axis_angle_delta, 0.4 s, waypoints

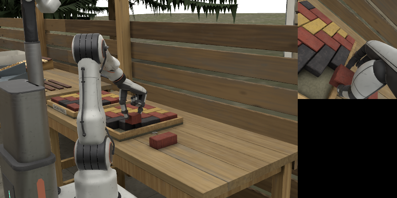R 466 369 115, 0 -2 -100, 100 4 0, 31, tips 21 31 177, 22 104 178, 9 64 89, -14 60 80, -31 60 72. Base. Camera -478 -1096 630, 56 79 -25, 81 -59 -3

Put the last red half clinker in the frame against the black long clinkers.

position: -1.0 2.7 -0.1; rotation: 0.26 0.12 -0.96 1.6; gripper: 1.6; thumb: 0.4 3.8 -1.2; index: 0.5 -3.8 -1.1; middle: 0.0 0.0 0.0; ring: 0.0 0.0 0.0; little: 0.1 -0.1 0.1
base: 0.0 0.0 0.0
